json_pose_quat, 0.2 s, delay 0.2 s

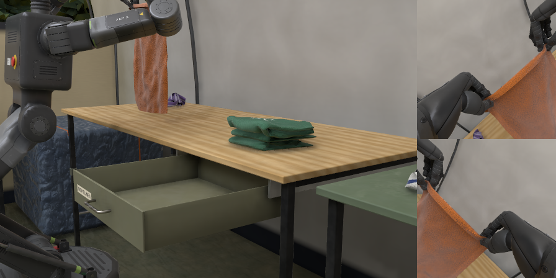R 450 -82 1258, 48 16 -86, 82 28 50, 0, tips 15 39 125, 21 52 126, 5 53 126, -13 47 122, -28 48 110. L 448 133 1259, 48 -15 -86, -83 26 -50, 0, tips 16 -36 125, 21 -50 126, 4 -50 126, -13 -47 122, -27 -49 109. Base. Camera -423 -1745 1062, 54 82 -18, 83 -55 0
{"right": {"position": [0.450, -0.082, 1.258], "rotation": [0.153, 0.564, 0.784, 0.210], "gripper": 0.000, "thumb": [0.015, 0.039, 0.125], "index": [0.021, 0.052, 0.126], "middle": [0.005, 0.053, 0.126], "ring": [-0.013, 0.047, 0.122], "little": [-0.028, 0.048, 0.110]}, "left": {"position": [0.448, 0.133, 1.259], "rotation": [0.155, -0.573, 0.777, -0.209], "gripper": 0.000, "thumb": [0.016, -0.036, 0.125], "index": [0.021, -0.050, 0.126], "middle": [0.004, -0.050, 0.126], "ring": [-0.013, -0.047, 0.122], "little": [-0.027, -0.049, 0.109]}, "base": [0.000, 0.000, 0.000]}

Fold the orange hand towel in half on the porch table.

{"right": {"position": [0.450, -0.084, 1.258], "rotation": [0.153, 0.563, 0.784, 0.211], "thumb": [0.021, 0.083, 0.098], "index": [0.018, 0.024, 0.112], "middle": [0.005, 0.038, 0.118]}, "left": {"position": [0.448, 0.131, 1.259], "rotation": [0.156, -0.573, 0.777, -0.208], "thumb": [0.021, -0.082, 0.098], "index": [0.018, -0.024, 0.112], "middle": [0.005, -0.034, 0.117], "ring": [-0.013, -0.048, 0.122]}}
